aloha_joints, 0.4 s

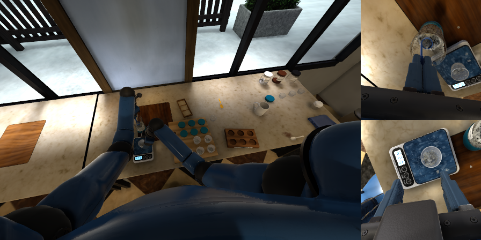R joints -36 15 87 17 -83 -43, 461 139 159, 8 42 -91, 98 -17 0, 66. L joints -4 34 65 -8 -97 135, 647 206 190, 6 14 -99, -74 -66 -14, 6. Torso joints 770. Base. Head -10 57. Camera 100 -13 922, 53 -10 -84, -18 -98 0
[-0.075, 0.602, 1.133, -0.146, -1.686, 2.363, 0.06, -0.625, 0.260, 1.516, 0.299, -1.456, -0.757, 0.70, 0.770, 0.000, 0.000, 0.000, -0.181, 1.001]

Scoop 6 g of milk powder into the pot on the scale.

[-0.091, 0.629, 0.934, -0.179, -1.535, 2.401, 0.00, -0.625, 0.262, 1.513, 0.300, -1.455, -0.758, 0.70, 0.770, 0.000, 0.000, 0.000, -0.181, 1.000]
